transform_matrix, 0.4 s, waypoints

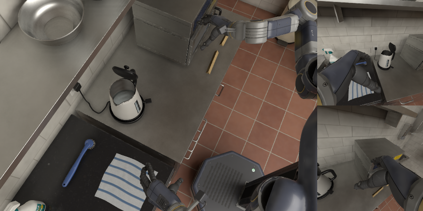R 495 -265 436, 39 21 -90, 67 -74 11, 95, tips 38 1 125, 22 111 122, 4 112 125, -13 109 121, -28 104 102. L 395 267 409, 22 -63 -75, -98 -11 -19, 96, tips 15 12 123, 21 -106 124, 4 -106 125, -13 -107 122, -28 -104 102. Camera 342 396 1331, 18 -34 -92, -88 -47 0
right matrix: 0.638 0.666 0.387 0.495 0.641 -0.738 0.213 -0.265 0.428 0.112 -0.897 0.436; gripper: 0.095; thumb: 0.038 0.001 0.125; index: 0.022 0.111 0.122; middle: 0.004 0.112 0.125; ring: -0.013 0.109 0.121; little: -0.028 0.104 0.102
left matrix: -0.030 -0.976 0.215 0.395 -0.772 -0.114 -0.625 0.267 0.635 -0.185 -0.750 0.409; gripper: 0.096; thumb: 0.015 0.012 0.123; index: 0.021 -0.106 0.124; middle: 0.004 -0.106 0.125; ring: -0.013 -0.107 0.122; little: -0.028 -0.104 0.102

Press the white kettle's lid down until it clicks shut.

right matrix: 0.637 0.666 0.388 0.495 0.641 -0.738 0.213 -0.265 0.428 0.113 -0.897 0.436; gripper: 0.031; thumb: 0.060 0.101 0.076; index: 0.027 0.141 0.100; middle: 0.004 0.152 0.103; ring: -0.017 0.143 0.100; little: -0.039 0.121 0.088
left matrix: -0.031 -0.976 0.216 0.395 -0.772 -0.114 -0.625 0.267 0.635 -0.186 -0.750 0.409
